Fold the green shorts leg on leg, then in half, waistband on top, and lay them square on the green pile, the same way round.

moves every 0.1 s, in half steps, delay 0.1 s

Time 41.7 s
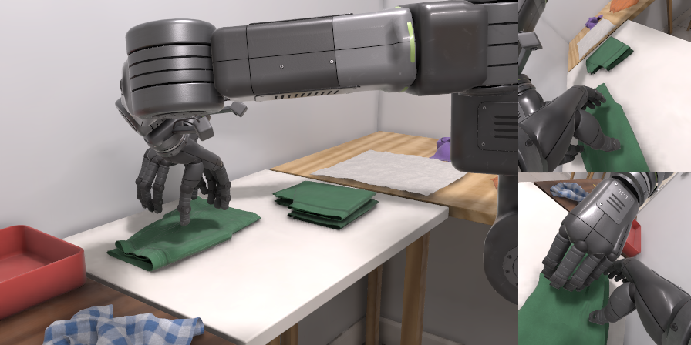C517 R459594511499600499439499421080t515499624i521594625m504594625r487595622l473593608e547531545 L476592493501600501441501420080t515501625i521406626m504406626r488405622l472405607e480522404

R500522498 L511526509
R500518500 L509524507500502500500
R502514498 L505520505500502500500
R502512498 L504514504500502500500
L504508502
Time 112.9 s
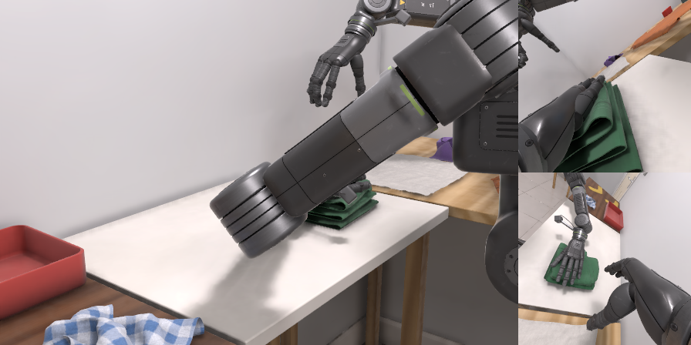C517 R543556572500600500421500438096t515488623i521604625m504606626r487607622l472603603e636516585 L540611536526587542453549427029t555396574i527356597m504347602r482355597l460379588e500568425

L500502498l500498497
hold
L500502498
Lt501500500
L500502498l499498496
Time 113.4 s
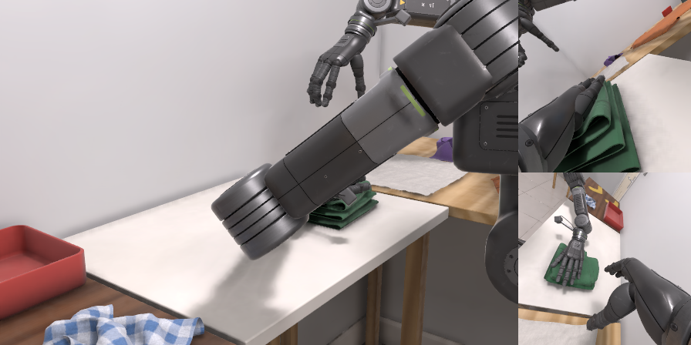C517 R543556572500600500421500438096t515488623i521604625m504606626r487607622l472603603e636516585 L540612536526587542453549427029t555396574i527356597m504347602r482355597l461379588e500569425

Ll499497496
L500502498t499500500l499497495
L500502498t501500500l499497495
L500502498t501500500l500499498
Ll500499497
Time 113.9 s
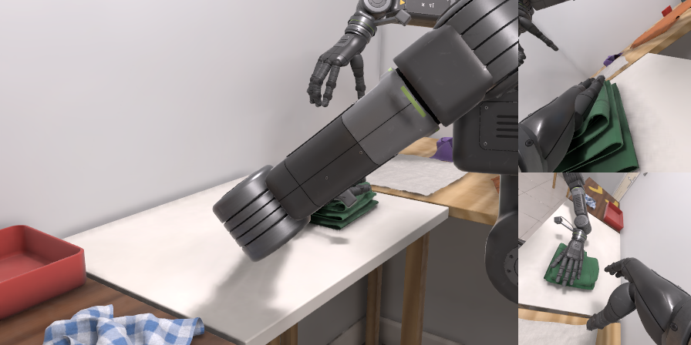C517 R543556572500600500421500438096t515488623i521604625m504606626r487607622l472603603e636516585 L540612536526587542453549427029t555396574i527356597m504347602r482355597l460378587e501569425

Ll500499496
Lt501501500
Lt500501500l499498495
Lt499500500i500501500l500499499
Lt499500501l500499500
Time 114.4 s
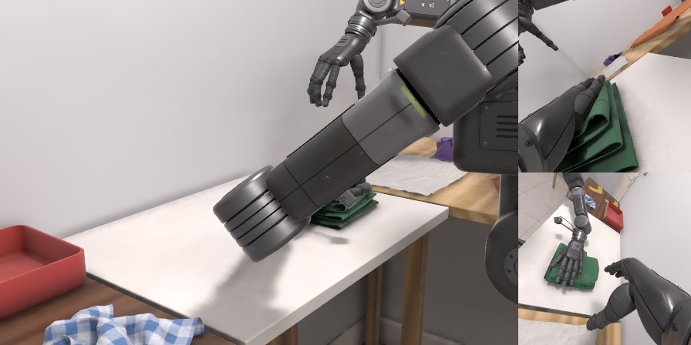C517 R543556572500600500421500438096t515488623i521604625m504606626r487607622l472603603e636516585 L540613536526587542453549427030t556396574i527356597m504347602r482355597l460377583e501569425

Ll500500501
Ll500501502
hold
hold
hold
hold
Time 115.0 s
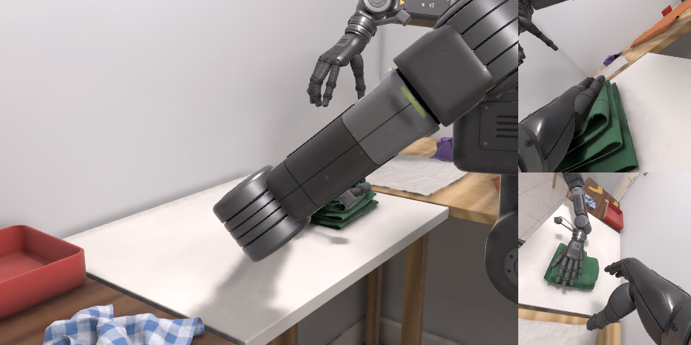C517 R543556572500600500421500438096t515488623i521604625m504606626r487607622l472603603e636516585 L540613536526587542453549427029t555396575i527357597m504347602r482355597l460377585e501569425

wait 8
Lt500499500
hold
hold
Lt500500499
Lt499500500
Lt499499500
Lt500500501
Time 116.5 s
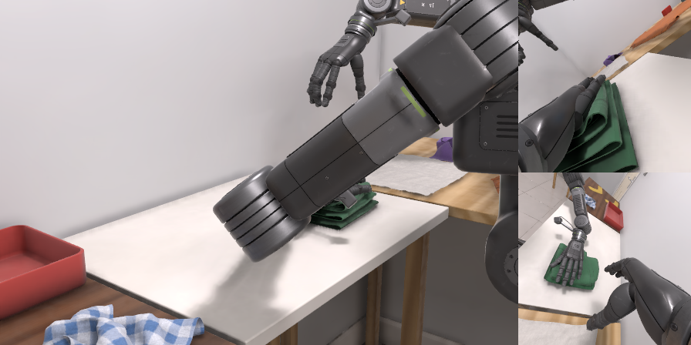C517 R543556572500600500421500438096t515488623i521604625m504606626r487607622l472603603e636516585 L540613536526587542453549427030t557397574i527357597m504347602r482355597l460377585e501569425

Lt498499500
Lt501500500
Lt499500500
Lt500500501
Lt500500501
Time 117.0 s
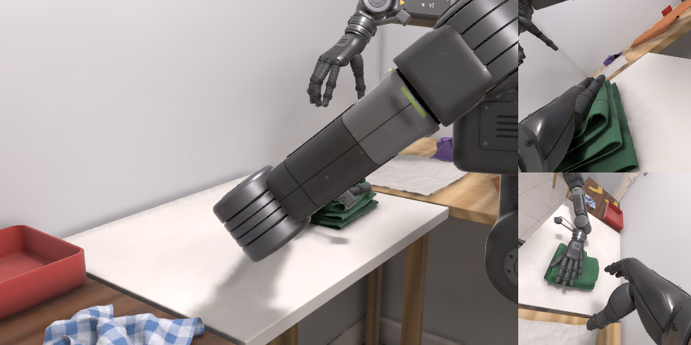C517 R543556572500600500421500438096t515488623i521604625m504606626r487607622l472603603e636516585 L540613536526587542453549427029t556396574i527357597m504347602r482355597l460377585e501569425

Lt500500501
L500500498t499500500
L500502498
L500504498
hold
L500502498t501501501
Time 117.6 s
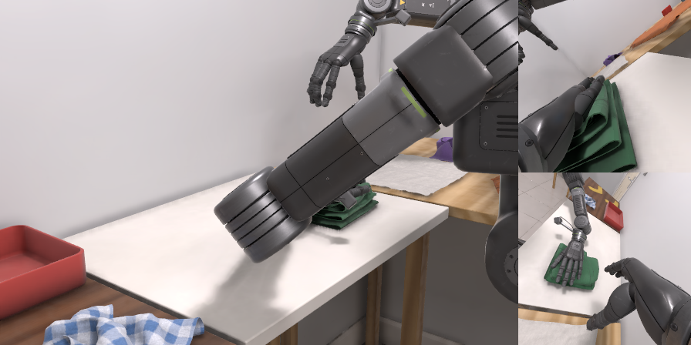C517 R543556572500600500421500438096t515488623i521604625m504606626r487607622l472603603e636516585 L540613536526587542453549427029t554396574i527357597m504347602r482355597l460377585e501570425

L500504498
hold
L502504498t501500500
Li500500501l500500501
Lt501500500
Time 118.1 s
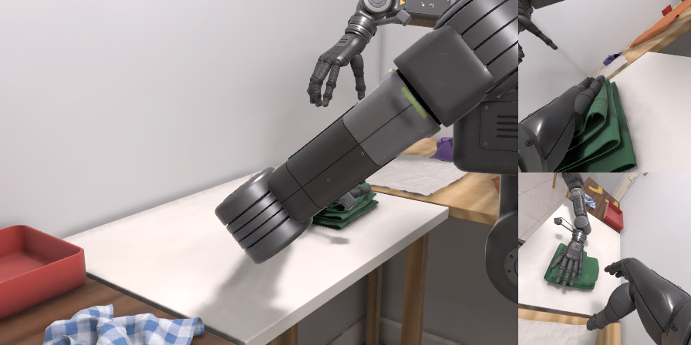C517 R543556572500600500421500438096t515488623i521604625m504606626r487607622l472603603e636516585 L540613537526587542453549427029t556396574i527357596m504347602r482355597l460377584e501570425

L500504498i500500501
Lt501501501l500500499
Lt502501501
hold
Ll500499499
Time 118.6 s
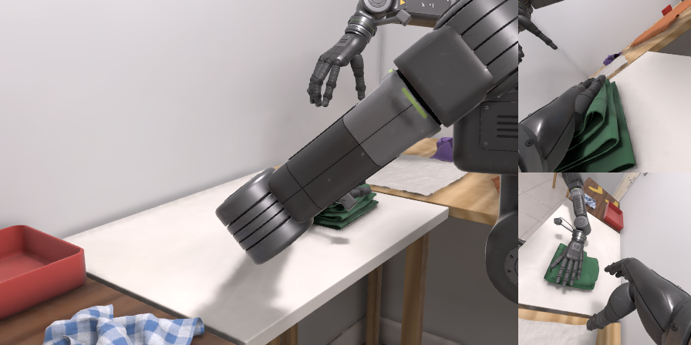C517 R543556572500600500421500438096t515488623i521604625m504606626r487607622l472603603e636516585 L540614537526587542453550427031t558397575i527356597m504347602r482355597l460378586e502570425

Ll499499498
Ll499499497
Lt498499500l499499497
Lt497499500l500499497
Ll500498496
Ll499497494
Ll499496493
Ll499496493
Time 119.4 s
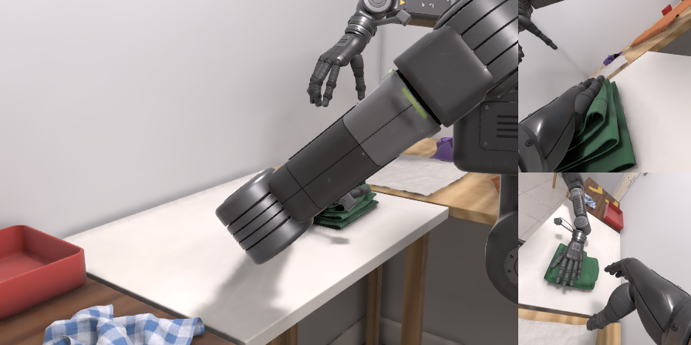C517 R543556572500600500421500438096t515488623i521604625m504606626r487607622l472603603e636516585 L540614537526587542453550427029t555396574i527356597m504347602r482355597l460377585e502570425

Li499501500l499496492
Ll499496492
Ll500500499
L500498498t501501500l500502503
L500496498
